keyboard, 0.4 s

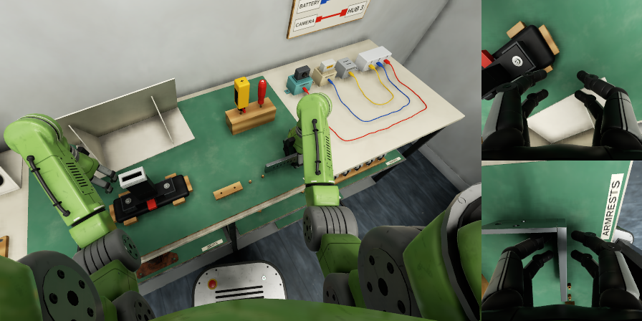R 198 701 423, 0 100 0, 38 0 -92, 30, tips 19 -23 147, 18 23 146, -18 23 146, -18 -23 147. L -435 636 286, 0 100 0, -99 0 13, 46, tips 18 31 147, 18 -31 147, -18 -31 147, -18 31 146. Base. Camera 743, 0 86 50, 100 0 0

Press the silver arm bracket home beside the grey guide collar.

R> f1 x2 thumb 0 3 0 index 0 -2 -1 middle 0 -2 -1 ring 0 3 0
